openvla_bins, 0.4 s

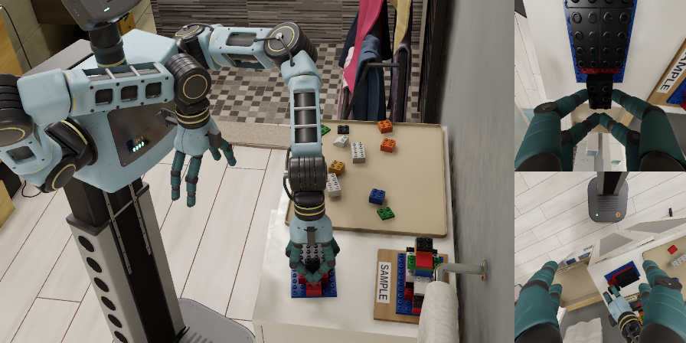R -101 10 1210, 8 76 64, 55 -57 61, 112, tips 19 -66 131, 19 66 131, -19 66 131, -19 -66 131. L 113 202 1275, 9 90 43, 99 -5 -9, 24, tips 19 20 129, 19 -21 131, -19 -5 128, -19 4 128. Base. Camera 1062, -8 -76 -64

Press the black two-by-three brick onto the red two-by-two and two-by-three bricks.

128 128 128 128 128 128 255 128 128 128 128 128 128 128 128 128 128 128 128 129 134 136 125 127 139 22 128 128 128 129 128 127 128 128 128 128 128 128 128 128 128
